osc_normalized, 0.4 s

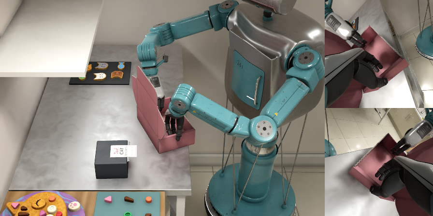R 510 -97 938, 3 -21 -98, 10 97 -21, 30, tips 15 24 124, 21 69 125, 4 69 125. L 527 96 938, 7 20 -98, 7 98 21, 30, tips 15 -25 124, 21 -69 125, 4 -69 126. Base. Camera 1168 1179 2015, -38 -70 -60, -88 47 0

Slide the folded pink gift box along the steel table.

[0.000, 0.000, 0.000, 0.000, 0.000, 0.000, 0.69, 0.000, 0.007, 0.005, 0.000, 0.000, 0.000, 0.000, 0.000, 0.000, 0.000, 0.000, 0.000, 0.000, 0.000, 0.000, 0.46, 0.000, 0.000, 0.000, 0.000, 0.000, 0.000, 0.000, 0.000, 0.000, 0.042, -0.078, 0.051]
